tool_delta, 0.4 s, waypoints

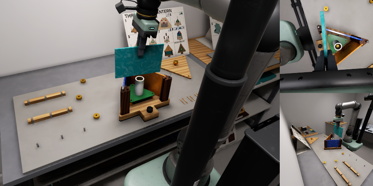R 21 353 667, -10 99 -4, -34 0 94, 6. Base. Camera 660, 4 63 77, 100 -6 0

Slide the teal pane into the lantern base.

R460490534502499482494 B500500500
